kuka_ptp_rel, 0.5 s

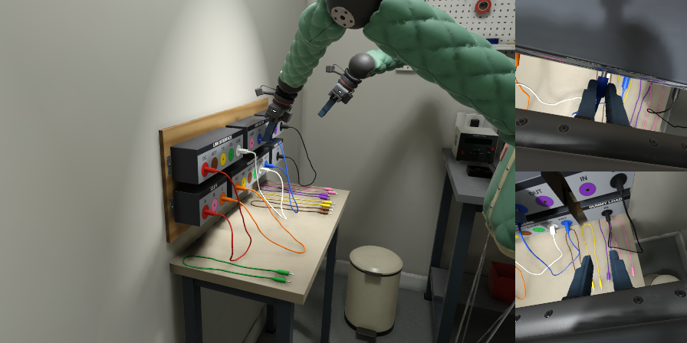R joints 133 58 -120 129 -104 69 73, 700 -255 1111, 59 0 -81, 0 -100 0, 25. L joints 126 13 -125 94 -78 58 74, 846 -71 1044, 37 0 -93, 0 -100 0, 14. Torso joints 584. Base. Camera 424 1116 1321, 34 -89 -30, -93 -36 1

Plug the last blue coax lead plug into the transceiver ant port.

R: PTP_REL {A1 -0.16, A2 -0.13, A3 -0.05, A4 -0.24, A5 0.01, A6 -0.12, A7 -0.09}
L: PTP_REL {A1 -1.04, A2 -0.38, A3 0.07, A4 -2.47, A5 0.50, A6 0.25, A7 -1.92}
L: GRIP(0.0)
